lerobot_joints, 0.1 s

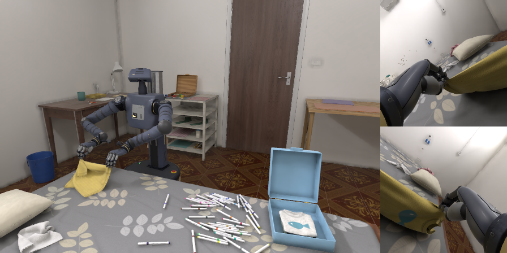R joints 50 46 -86 120 -22 -74 93, 552 -146 135, 60 -2 -80, 80 -1 60, 0, tips 16 54 118, 22 56 125, 4 56 125, -12 51 122, -28 52 109. L joints 80 37 -120 118 -12 -82 116, 556 120 136, 60 -1 -80, -80 1 -60, 0, tips 15 -50 120, 23 -57 125, 3 -54 125, -13 -51 122, -28 -53 109. Torso joints 372. Base. Camera 1508 1233 791, -84 -46 -28, -48 88 0
{"right_j1.pos": 49.9, "right_j2.pos": 46.1, "right_j3.pos": -85.7, "right_j4.pos": 119.6, "right_j5.pos": -21.5, "right_j6.pos": -74.4, "right_j7.pos": 92.9, "right_grip.pos": 0, "right_thumb_x.pos": 16.0, "right_thumb_y.pos": 54.2, "right_thumb_z.pos": 117.9, "right_index_x.pos": 21.6, "right_index_y.pos": 56.2, "right_index_z.pos": 125.1, "right_middle_x.pos": 3.9, "right_middle_y.pos": 55.7, "right_middle_z.pos": 125.0, "right_ring_x.pos": -12.2, "right_ring_y.pos": 50.8, "right_ring_z.pos": 121.9, "right_little_x.pos": -27.7, "right_little_y.pos": 52.5, "right_little_z.pos": 109.2, "left_j1.pos": 79.8, "left_j2.pos": 37.0, "left_j3.pos": -120.3, "left_j4.pos": 118.1, "left_j5.pos": -12.5, "left_j6.pos": -81.8, "left_j7.pos": 115.6, "left_grip.pos": 0, "left_thumb_x.pos": 14.7, "left_thumb_y.pos": -49.6, "left_thumb_z.pos": 120.4, "left_index_x.pos": 23.3, "left_index_y.pos": -56.8, "left_index_z.pos": 125.0, "left_middle_x.pos": 3.4, "left_middle_y.pos": -54.5, "left_middle_z.pos": 124.7, "left_ring_x.pos": -12.7, "left_ring_y.pos": -50.7, "left_ring_z.pos": 121.7, "left_little_x.pos": -27.8, "left_little_y.pos": -53.0, "left_little_z.pos": 109.2, "t1.pos": 372.3, "forward.pos": 0.0, "left.pos": 0.0, "turn_left.pos": 0.0}

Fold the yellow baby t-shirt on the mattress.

{"right_j1.pos": 46.1, "right_j2.pos": 46.2, "right_j3.pos": -87.1, "right_j4.pos": 119.5, "right_j5.pos": -28.8, "right_j6.pos": -75.2, "right_j7.pos": 96.1, "right_grip.pos": 0, "right_thumb_x.pos": 21.1, "right_thumb_y.pos": 77.2, "right_thumb_z.pos": 101.0, "right_index_x.pos": 19.7, "right_index_y.pos": 33.3, "right_index_z.pos": 114.2, "right_middle_x.pos": 5.0, "right_middle_y.pos": 43.7, "right_middle_z.pos": 119.3, "right_ring_x.pos": -12.2, "right_ring_y.pos": 50.7, "right_ring_z.pos": 121.9, "right_little_x.pos": -27.6, "right_little_y.pos": 52.2, "right_little_z.pos": 109.2, "left_j1.pos": 76.1, "left_j2.pos": 36.6, "left_j3.pos": -121.7, "left_j4.pos": 118.2, "left_j5.pos": -18.3, "left_j6.pos": -85.1, "left_j7.pos": 117.5, "left_grip.pos": 0, "left_thumb_x.pos": 21.4, "left_thumb_y.pos": -80.1, "left_thumb_z.pos": 100.1, "left_index_x.pos": 19.2, "left_index_y.pos": -33.8, "left_index_z.pos": 113.7, "left_middle_x.pos": 4.7, "left_middle_y.pos": -43.2, "left_middle_z.pos": 119.2, "left_ring_x.pos": -12.7, "left_ring_y.pos": -50.7, "left_ring_z.pos": 121.7, "left_little_x.pos": -27.7, "left_little_y.pos": -52.9, "left_little_z.pos": 109.2, "t1.pos": 372.3, "forward.pos": 0.0, "left.pos": 0.0, "turn_left.pos": 0.0}
